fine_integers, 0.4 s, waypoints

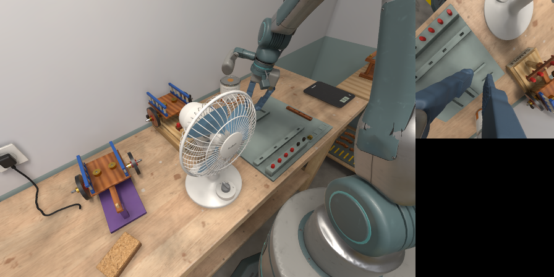R 444 -256 211, 17 9 -98, 89 41 19, 24. Base. Camera 131 303 658, 49 -52 -70, -75 -66 -4
44442,-25615,21096,16337,25567,2579,2425,0,0,0

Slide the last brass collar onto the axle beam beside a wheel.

34305,-36472,16619,20243,21493,2819,2424,0,6,0
